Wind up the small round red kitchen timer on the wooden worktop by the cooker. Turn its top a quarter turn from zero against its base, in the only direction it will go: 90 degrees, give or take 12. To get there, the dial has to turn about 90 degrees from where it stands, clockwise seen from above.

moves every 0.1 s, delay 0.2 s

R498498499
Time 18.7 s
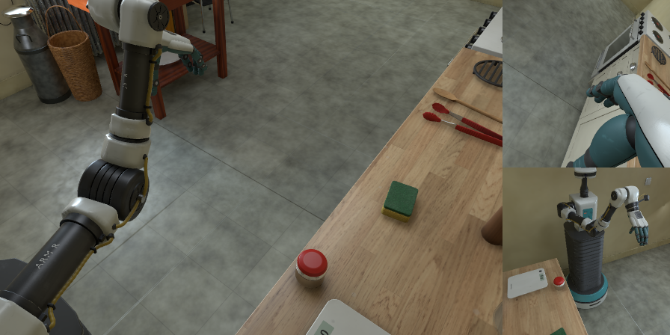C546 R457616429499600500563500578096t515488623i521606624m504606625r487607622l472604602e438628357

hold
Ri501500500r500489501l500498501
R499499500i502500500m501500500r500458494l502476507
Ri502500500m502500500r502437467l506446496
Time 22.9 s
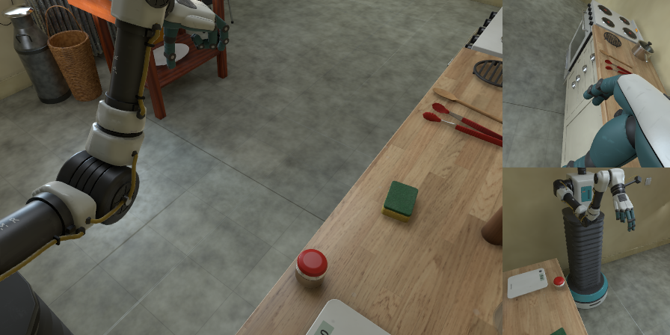C546 R474595414501598521585488551091t515494624i524600625m506600625r490540566l479539559e439613345

R520524470507517501500
R520524470507517501500
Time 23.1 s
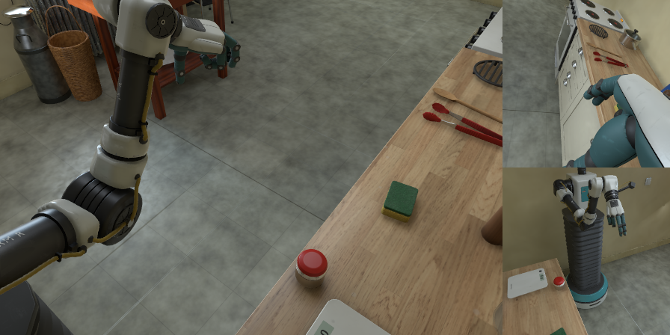C546 R479600408503596527591486540091t515494624i523600625m506600625r490540566l479539559e440620341

R519524470507516500500
R518523470507516500500
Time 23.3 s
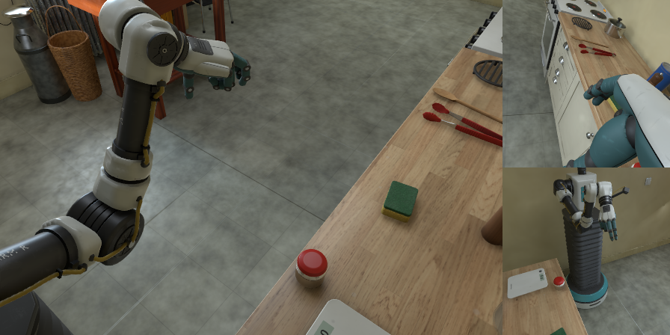C546 R483604404505595530594486531091t515494624i523600625m506600625r490540566l479539559e440627337

R517523470507517500500
R516523470508517499500
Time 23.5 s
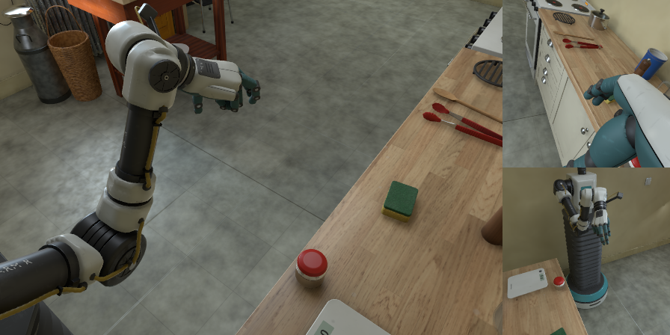C546 R488611396509593536598484515091t515494624i523600625m506600625r490540566l479539559e440633331

R516523470508517499500
R515523470508517499500
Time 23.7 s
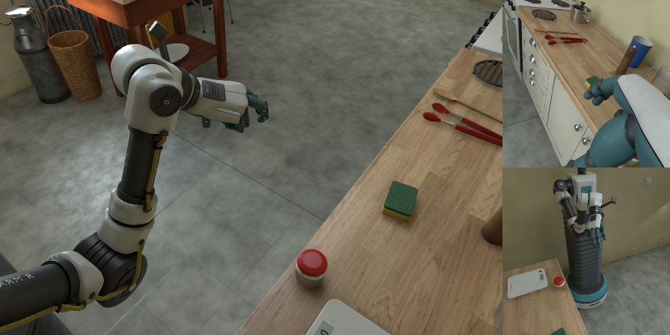C546 R492616389514591540599484502091t515494624i523600625m506600625r490540566l479539559e441639325

R515523470508516499500
R515524470508516499500
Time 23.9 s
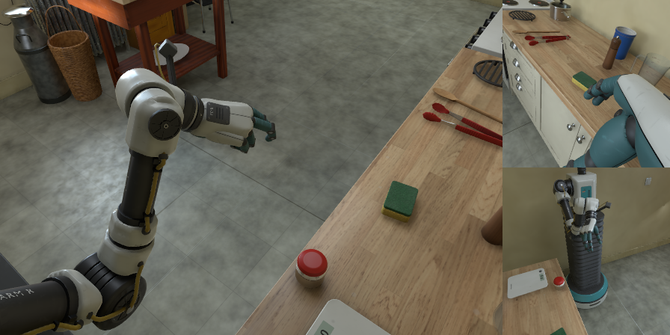C546 R496621383520588543598484489091t515494624i523600625m506600625r490540566l479539559e441644319

R515523470508516499500
R515524471508516499500
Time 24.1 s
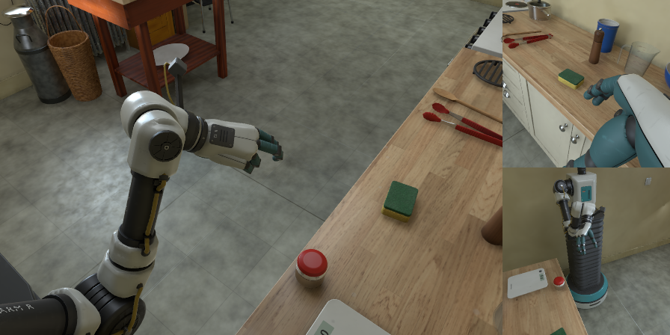C546 R500626377526585546596484476091t515494624i523600625m506600625r490540566l479539559e441648311

R515524471509516499500
R515525470509516499500
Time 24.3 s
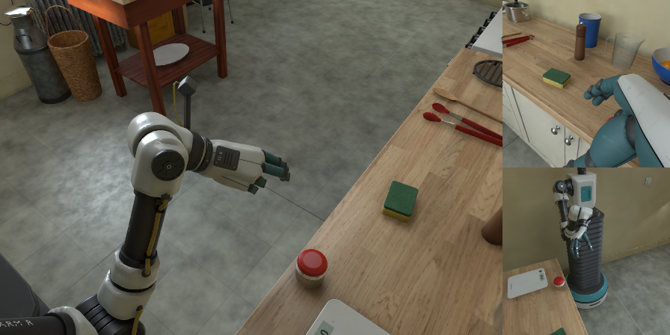C546 R504632370532582548592485464091t515494624i523600625m506600625r490540566l479539559e441652304

R515525470509516499500
R516526469509516498500
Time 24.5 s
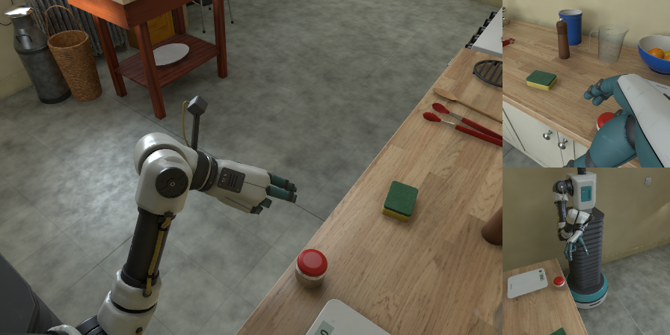C546 R507637364538579549587487453091t515494624i523600625m506600625r490540566l479539559e442654296

R516527468509516498500
R516526468509516498500
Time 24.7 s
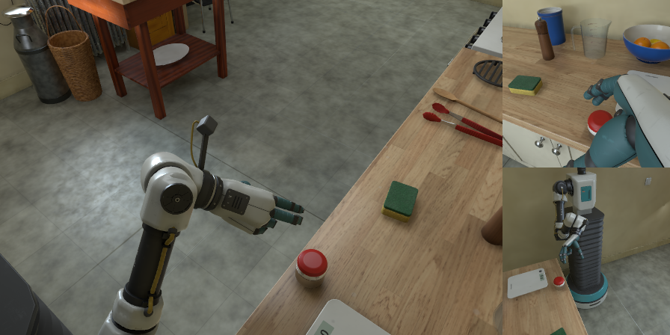C546 R511643358544575549581490442091t515494624i523600625m506600625r490540566l479539559e443656289

R515524469508515499500
R513522472507513499500
